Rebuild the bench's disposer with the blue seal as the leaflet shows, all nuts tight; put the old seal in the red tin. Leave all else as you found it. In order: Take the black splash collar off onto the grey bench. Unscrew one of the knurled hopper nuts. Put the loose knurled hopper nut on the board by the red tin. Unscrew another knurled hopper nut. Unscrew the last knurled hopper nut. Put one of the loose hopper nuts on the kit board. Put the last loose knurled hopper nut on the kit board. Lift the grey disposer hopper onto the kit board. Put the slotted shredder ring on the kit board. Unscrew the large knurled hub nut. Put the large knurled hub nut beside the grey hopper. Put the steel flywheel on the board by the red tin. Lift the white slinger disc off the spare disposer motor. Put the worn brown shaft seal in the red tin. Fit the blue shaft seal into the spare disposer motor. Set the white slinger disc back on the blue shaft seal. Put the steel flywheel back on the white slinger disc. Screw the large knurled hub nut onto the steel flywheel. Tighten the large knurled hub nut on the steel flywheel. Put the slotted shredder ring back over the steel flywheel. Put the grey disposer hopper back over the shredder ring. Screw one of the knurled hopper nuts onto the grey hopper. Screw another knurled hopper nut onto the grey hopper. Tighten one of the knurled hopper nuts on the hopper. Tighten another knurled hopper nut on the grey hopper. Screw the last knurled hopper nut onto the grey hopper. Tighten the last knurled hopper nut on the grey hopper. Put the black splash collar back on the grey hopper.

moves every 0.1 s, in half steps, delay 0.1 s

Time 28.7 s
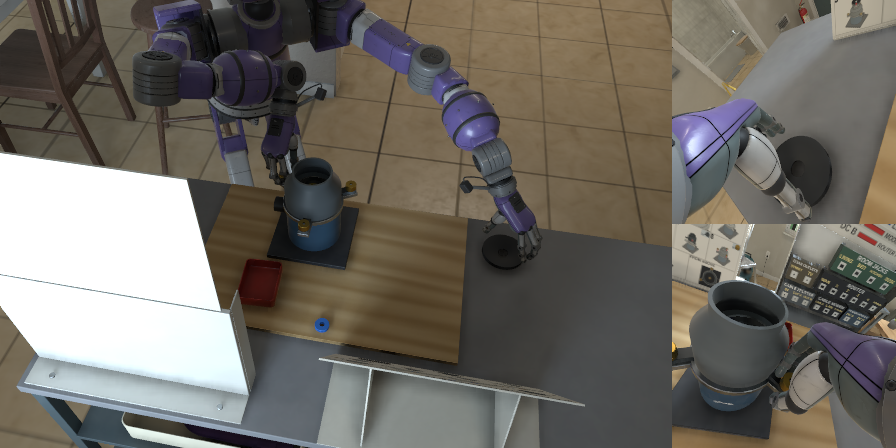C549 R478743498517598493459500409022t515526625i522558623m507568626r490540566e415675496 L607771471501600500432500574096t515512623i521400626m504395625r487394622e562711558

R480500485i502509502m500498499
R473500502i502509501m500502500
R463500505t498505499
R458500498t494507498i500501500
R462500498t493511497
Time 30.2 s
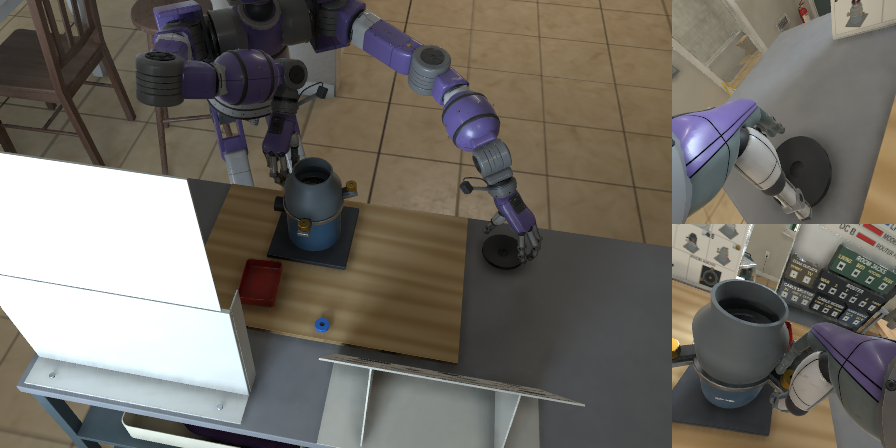C549 R479743501517598493459500409026t515526624i522561624m506573626r490540566e417675496 L607771471501600500432500574096t515512623i521400626m504395625r487394622e562712558

R480500461i502505501m500490497
R478500485i503510502m500498500e469496501
R472500500i502509502m500502501e473492504
R461502502
R458502500t494508499i499500500
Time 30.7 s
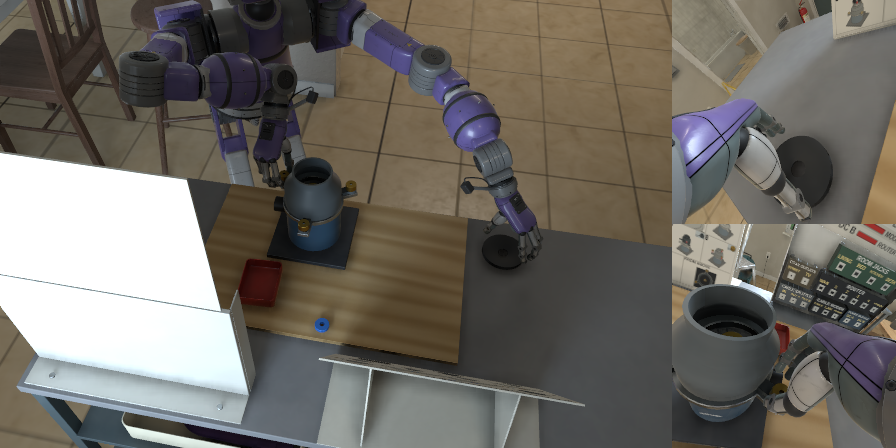C549 R473743497518598493460501408036t521517625i525569626m506567625r490540566e409675496 L607771471500600500432500574096t515512623i521400626m504395625r487394622e562712558

R462500500t492512499
R485500532t496514498
R509500564t500505499
R527500547t502499500
R536500503t502496501
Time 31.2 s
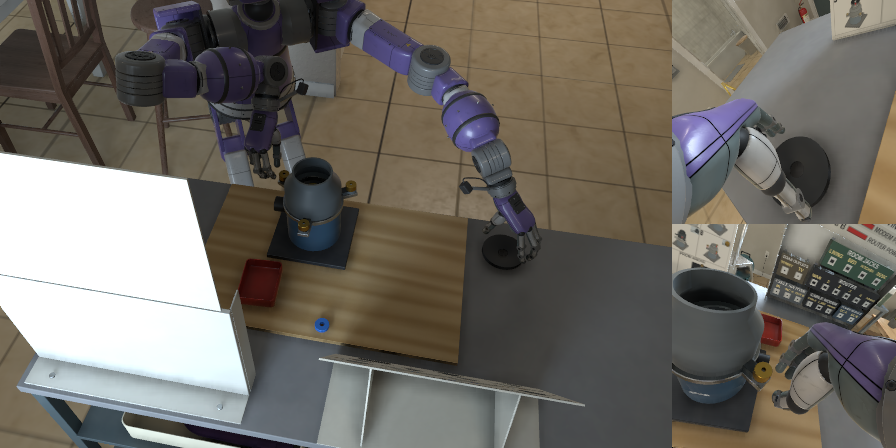C549 R471743506518598492460500408024t514529624i524568625m506567625r490540566e412674496 L607771471501600500432500574096t515512623i521400626m504395625r487394622e562712558

R539502482
R545500480e530500502
R546500491i501493499e532496505
R535500493i500491499
R508500473i500493499m501491498
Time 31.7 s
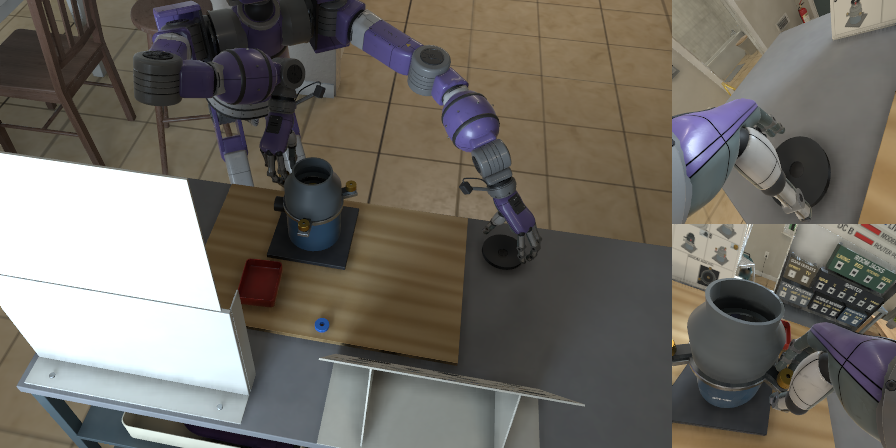C549 R479743502517598492459500409031t515526625i523567625m506577627r490540566e419674496 L607771471501600500432500574096t515512623i521400626m504395625r487394622e562712558

R487500452i501499500m500488497
R480500461i502505501m500490498
R478500485i503509502m500498500
R472500500i502508502m500502501
R463500503t497505499
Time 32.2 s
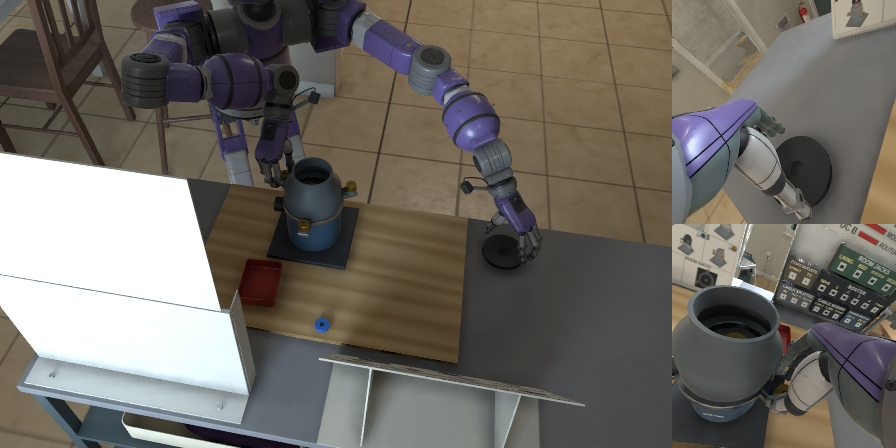C549 R475743497518598493460501408031t520520625i525567625m506566625r490540566e410675496 L607771471500600500432500574096t515512623i521400626m504395625r487394622e562712558

R458500500t494508498i499501500
R460500494t493512498m500501500
R477500491t496514498
Rt500505500
Rt501499500
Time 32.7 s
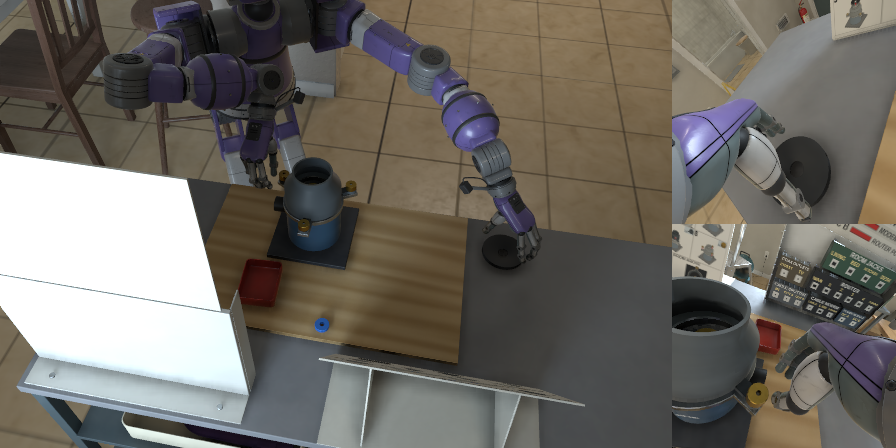C549 R468743496518598493460501408023t513530624i524568625m506568625r490540566e403676496 L607771471501600500432500574096t515512623i521400626m504395625r487394622e562712558

Rt502496501
R501500506e506494501
R508500540e532486501
R518500569e561484501
R529500547
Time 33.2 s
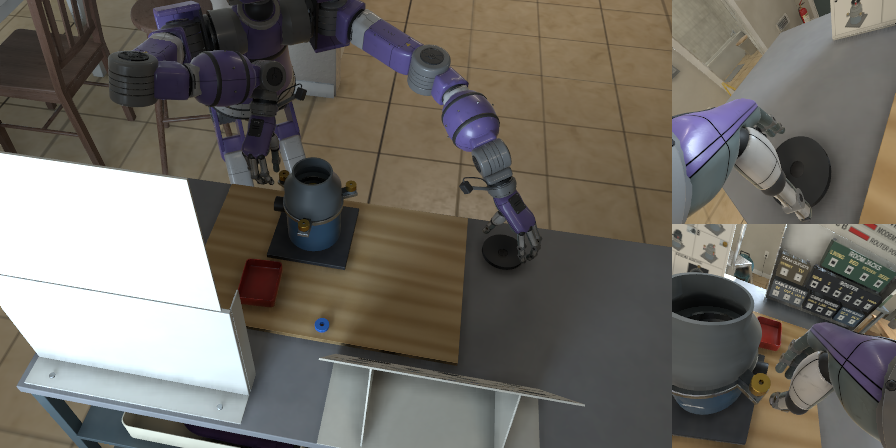C549 R470743504518598493460500408027t515526625i524568625m506568625r490540566e410674496 L607771471501600500432500574096t515512623i521400626m504395625r487394622e562711558

R536500503
R539502482i500499500
R547500483
R544502490i501492499
R533500493i500491499
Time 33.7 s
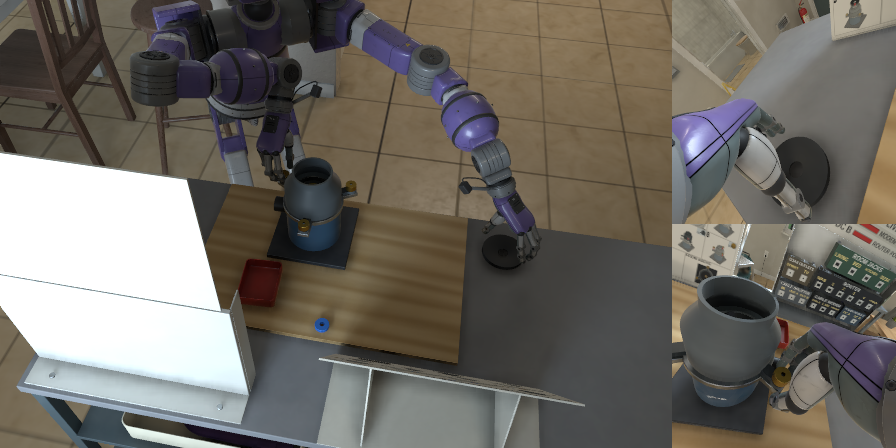C549 R478743502517598492459500409032t515526625i524570626m506576627r490540566e418674496 L606771471501600500432500574096t515512623i521400626m504395625r487394622e562712558

R508500473i500494499m501490498
R489498452i501499499m500488497
R482500461i502505501m500491498
R480500485i503510502m500499500
R472500500i503510502m500502500e475494504
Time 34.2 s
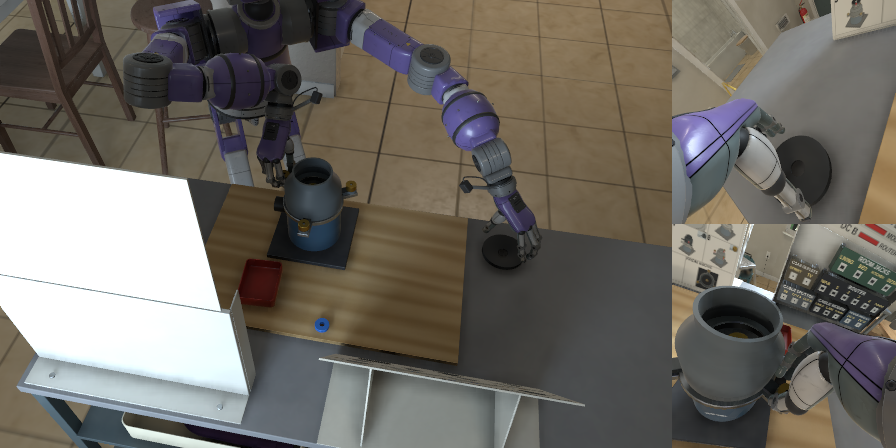C549 R476743496518598493460501408028t517522625i524564625m506565625r490540566e412675496 L607771471501600500432500574096t515512623i521400626m504395625r487394622e562712558

R463500503t498505499m500503501
R458500500t494507498i499501500
R462502500t493512497
R483502532t495514497i499498500
R508500566t499506499
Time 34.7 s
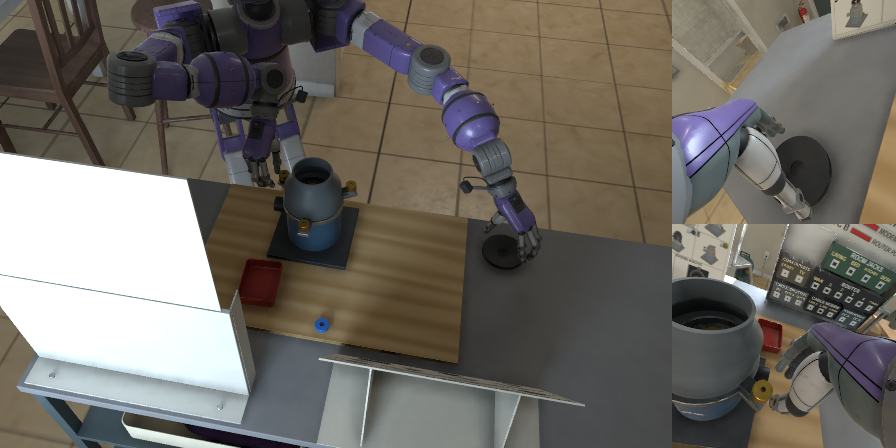C549 R468743500518598493460501409025t513528623i524569625m507568626r490540566e406675496 L606771471501600500432500574096t515512623i521400626m504395625r487394622e562711558

R529498547t501499501
R538500504t502497501
R539500482t502497501e532496505
R547500481
R546502491i501492499
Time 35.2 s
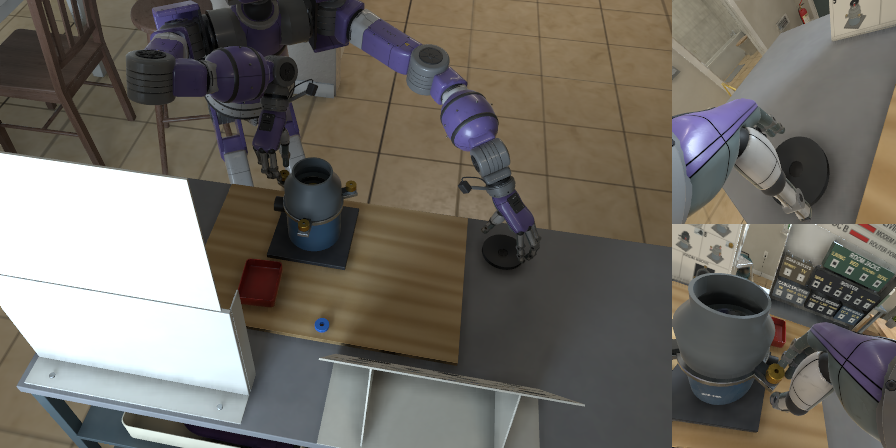C549 R476743503517598492459500409031t515526624i524574626m506571626r490540566e417674496 L606771471501600500432500574096t515512623i521400626m504395625r487394622e562712558

R533500495i500491499
R508500473m500490497
R487500450i501499500m500487497
R480500459i502505501m500490497 L500502498
R480500485i502510502m500498500
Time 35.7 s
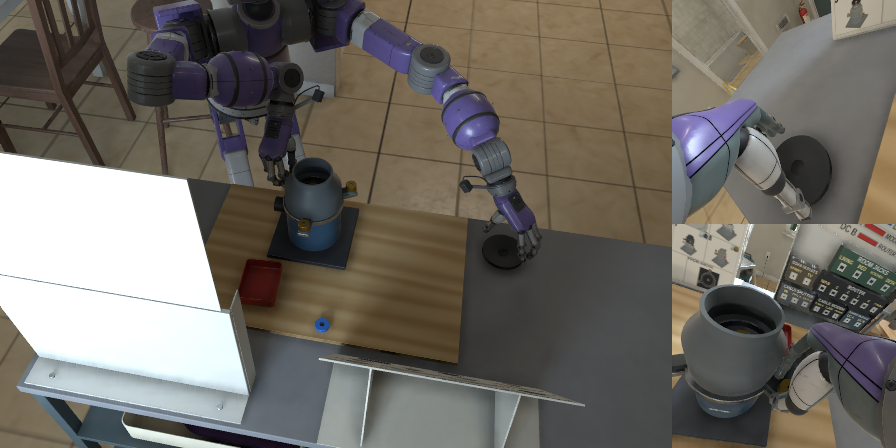C549 R476743496518598493460501409026t516522625i523562624m506565624r490540566e413675496 L607771471501600500432500574096t515512623i521400626m504395625r487394622e562712558

R474500500i502509502m500502501
R463500505t498505499i501506501m500503501
R458500500t494507499i500501500
R462500498t493511498
R482500526t496513498i499498500e501488504
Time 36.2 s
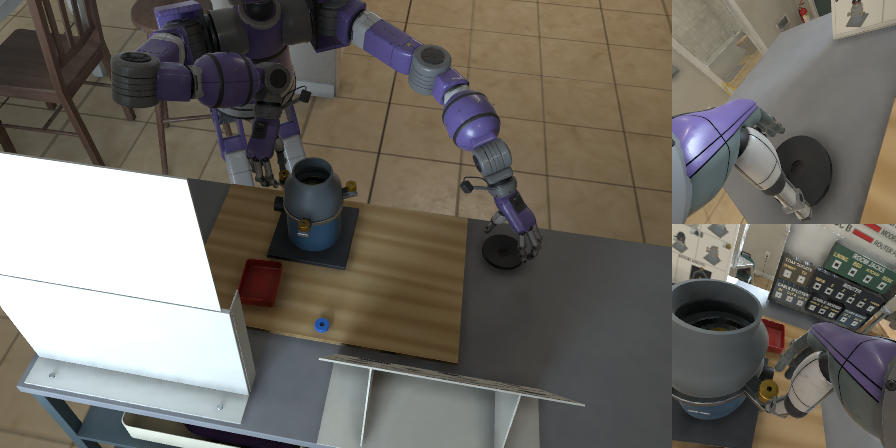C549 R469743497518598493460500408029t514524625i524569626m506567625r490540566e405675496 L606771471501600500432500574096t515512623i521400626m504395625r487394622e562712558

R506500555t500505499
R525498538t501499501
R536500501t502497501
R539502482
R541500482i501498499
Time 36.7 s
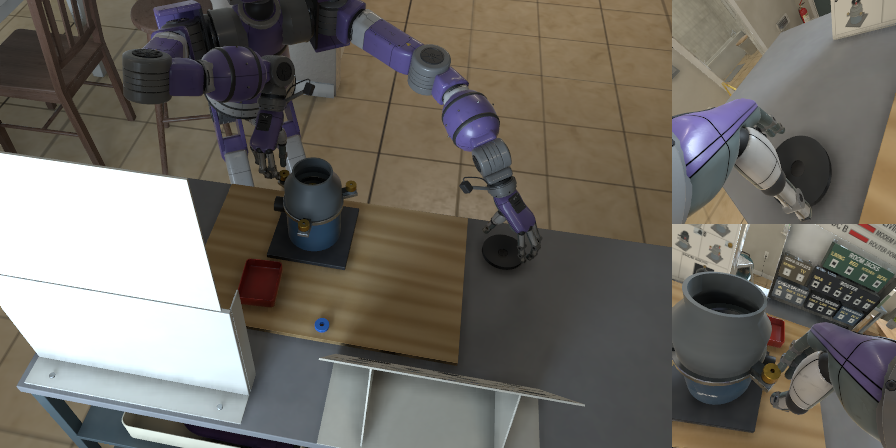C549 R475743502517598493459500409028t515526625i523572626m506568625r490540566e414674496 L606771471501600500432500574096t515512623i521400626m504395625r487394622e562711558

R538500489i501495499
R529500492
R509500477i500499500
R491500462m500493498
R484500471i501505501
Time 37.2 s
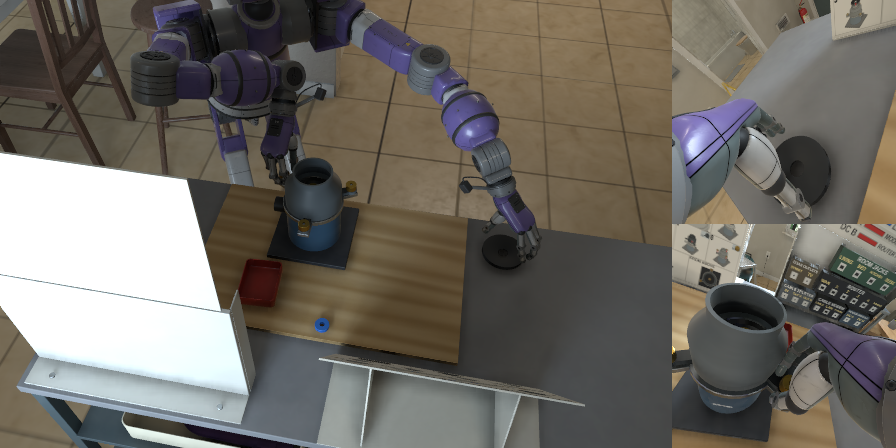C549 R477743497517598493459501409023t515526625i522561624m506567625r490540566e415675496 L606771471501600500432500574096t515512623i521400626m504395625r487394622e562711558

R481500491i502509502m500499500
R473500502i502507501m500501500
R463500505t498503499i501503500e465494503
R460500500t495505499i500499500m500501500e463494505
R462500498t493509498
